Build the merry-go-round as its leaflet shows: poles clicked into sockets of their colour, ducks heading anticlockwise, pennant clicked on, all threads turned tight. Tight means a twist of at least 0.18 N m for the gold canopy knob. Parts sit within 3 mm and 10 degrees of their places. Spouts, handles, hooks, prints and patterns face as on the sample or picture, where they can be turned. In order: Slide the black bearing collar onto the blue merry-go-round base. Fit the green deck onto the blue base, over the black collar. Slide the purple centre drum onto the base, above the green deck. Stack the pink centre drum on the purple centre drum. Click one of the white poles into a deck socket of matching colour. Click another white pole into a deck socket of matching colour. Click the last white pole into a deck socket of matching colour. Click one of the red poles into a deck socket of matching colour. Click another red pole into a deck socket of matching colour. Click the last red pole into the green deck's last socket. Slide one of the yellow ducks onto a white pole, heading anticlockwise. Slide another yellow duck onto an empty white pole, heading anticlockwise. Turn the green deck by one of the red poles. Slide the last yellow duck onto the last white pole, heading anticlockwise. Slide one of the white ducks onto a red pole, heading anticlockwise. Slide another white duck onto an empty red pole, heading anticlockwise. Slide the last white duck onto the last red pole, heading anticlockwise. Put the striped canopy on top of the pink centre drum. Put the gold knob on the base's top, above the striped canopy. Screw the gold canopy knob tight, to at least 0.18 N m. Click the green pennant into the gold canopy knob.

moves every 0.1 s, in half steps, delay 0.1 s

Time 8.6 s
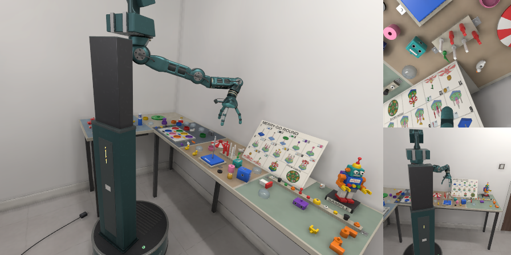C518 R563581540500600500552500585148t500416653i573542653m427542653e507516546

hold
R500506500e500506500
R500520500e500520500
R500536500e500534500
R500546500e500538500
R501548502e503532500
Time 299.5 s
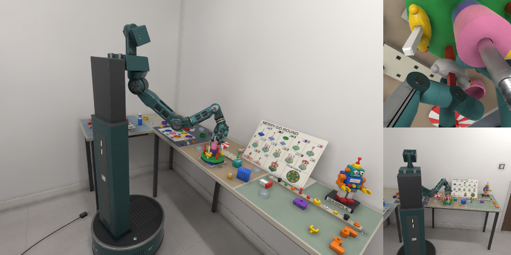C518 R554623533500600505432496574032t500528606i519511653m480511652e483594547

Rt500501500i503502501m498501501
Rt500501498m500500501
Ri500500501
Rt500500499
Rt500500502
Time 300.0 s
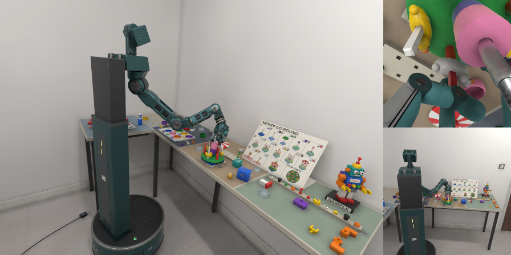C518 R554623533500600505432496574038t500530604i523513653m478513653e483594547

Ri500500499m499501499
Ri501500499
Rt500499501
Rt500498501
R500496500t500497502
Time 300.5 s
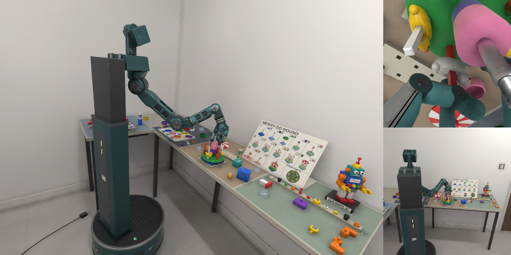C518 R554623533500600505432496573038t500529606i523513653m477513652e483594547

R500478500t500497501
R500454500t500499501
R499428501t500501500
R499406501500498500500t500502500
R499404501500490500500t500502499m499500500
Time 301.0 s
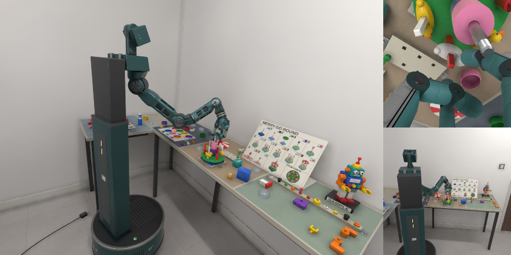C518 R554611533500600505432496573037t500528607i523513653m477513652e486590547

R500414500500482500500
R501438496500478500500
R500464492500480500500
R498486493501488501500
hold
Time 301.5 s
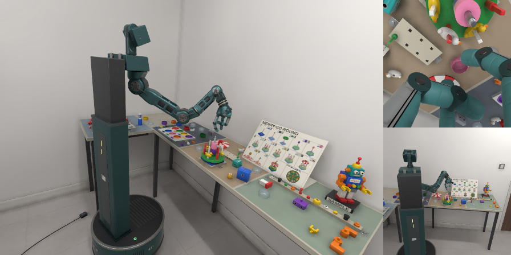C518 R554594532500600505421497562039t500530606i523513653m476514652e492581545

R500500503500500500500
R500500503
B501500500
B507500500
B518500499
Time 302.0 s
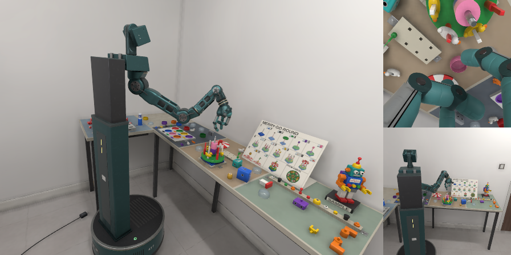C518 R554593533500600505421496561039t500530606i523513653m476514652e493581545

B532500497
B544500495
B553500494
B559500494
B562500494
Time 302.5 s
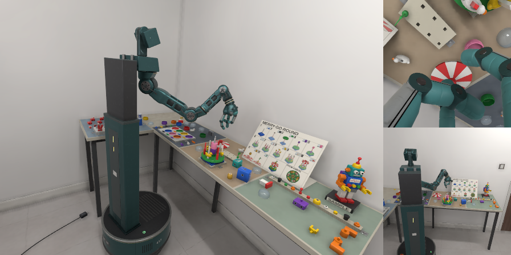C518 R568594547500600505422496562039t500529606i523513653m476514652e505581558

B562500494
B558499494
B552499494
B544500497
B532500499
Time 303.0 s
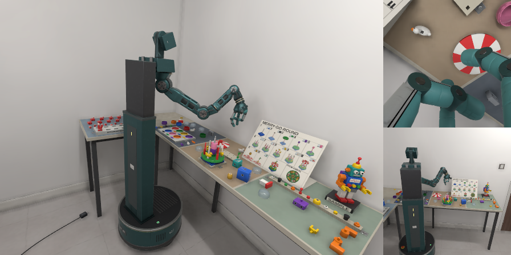C518 R590594567499600505423496564039t500529606i523513653m476514652e527581580

B519500498
hold
hold
hold
hold
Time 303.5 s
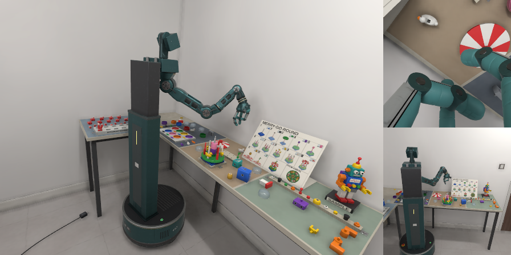C518 R594593571500600505424496564039t500530606i523513653m476514652e533581586

hold
hold
hold
hold
R503518503500494500500t500481528i496497500m505497500
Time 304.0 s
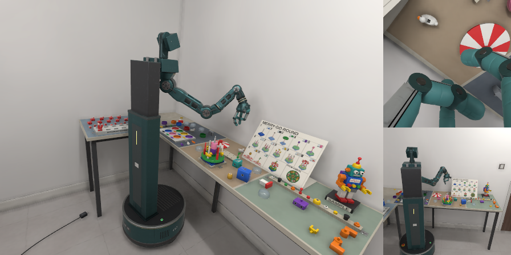C518 R594594571500600505424496564039t500530606i523513653m476514652e533581586

R509542508498488499500t500449544i501500500m500500501
R516568512494480498500t500449539i505503500m495503501
R521584513493474496500t500458520m493504500
R524594515492470493500t500478506
R526600509491472492500
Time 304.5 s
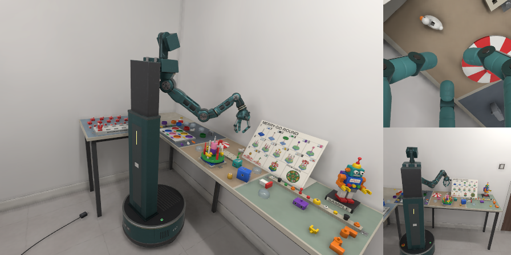C518 R598610574501600501414500551041t500475651i526515653m473515653e529588588

R530596496491478492500
R531586482495484493500t500499500
R525566474498492496500
R517542475
R509520487
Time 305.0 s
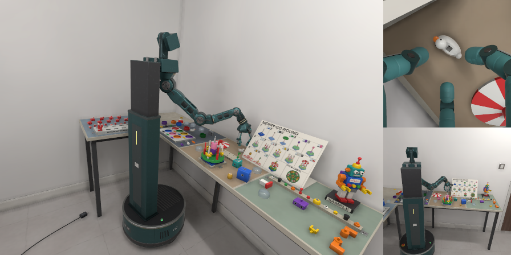C518 R605632571505600497407506536048t500468652i528516653m472516653e523595588

hold
hold
hold
R503514497496500502500
R504530498493502505500
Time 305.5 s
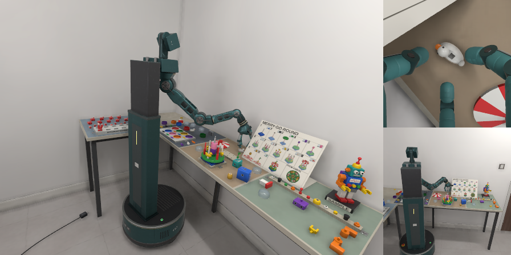C518 R606634570506600496407507537048t500468652i528516653m472516653e523595587

R503538500
R502538501
R500534500
R500522500
R500512500
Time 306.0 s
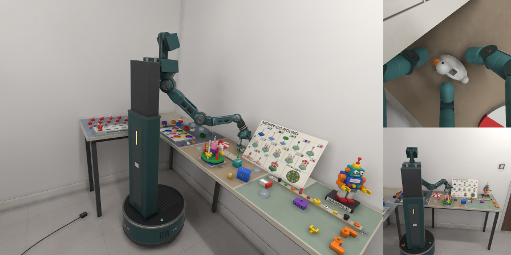C518 R607644569503600494407505537048t500468652i528516653m472516653e523595588

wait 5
R498502499
hold
hold
hold
R500504500t500505500i495497500m505497500
Rt500511500i490494500m509495500
R500504500t500512500m510494500
